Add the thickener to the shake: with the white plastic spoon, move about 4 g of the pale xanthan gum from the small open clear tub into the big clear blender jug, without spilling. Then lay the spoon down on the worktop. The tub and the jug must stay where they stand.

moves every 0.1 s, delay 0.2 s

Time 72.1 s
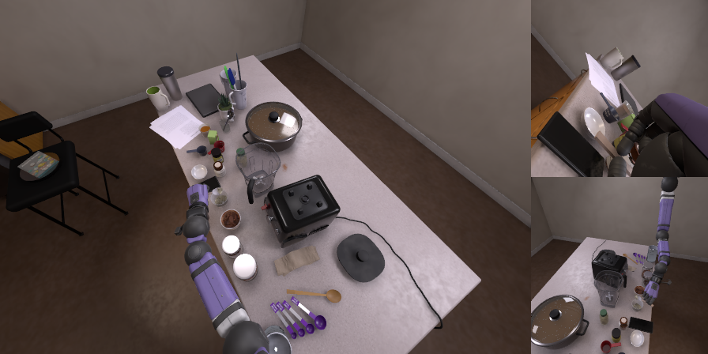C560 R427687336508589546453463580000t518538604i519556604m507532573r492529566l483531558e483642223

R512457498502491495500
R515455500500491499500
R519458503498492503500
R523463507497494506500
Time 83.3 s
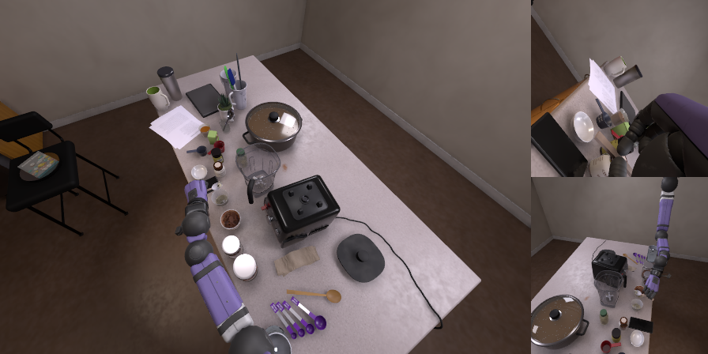C560 R431675335510588546443468576000t518538604i519556604m507532573r492529566l483531558e486644222

R523467509497497507500
R528475516496501511500
R533482520495503514500
R536487522494505515500
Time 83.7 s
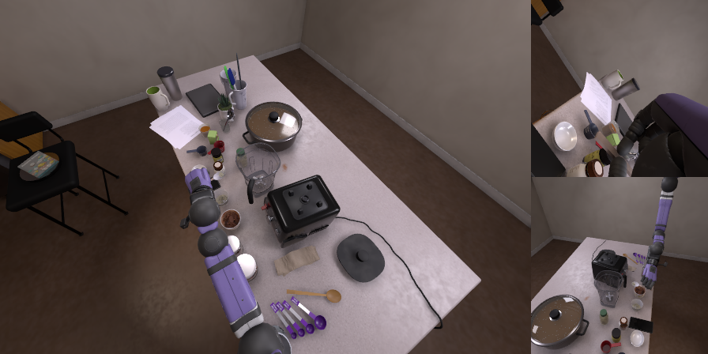C560 R437661336503590544439467572000t518538604i519556604m507532573r492529566l483531558e491644224

R536488522494505516500
R532489520495504517500
R529490516496504518500
R523491511497503519500
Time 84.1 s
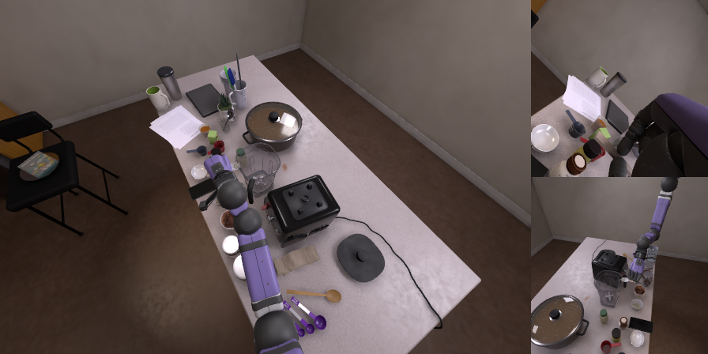C560 R450655344487592538451461578000t518538604i519556604m507532573r492529566l483531558e499642231

R519491508498503519500
R516492506499503520500
R515492505500503520500
R515493505500503520500
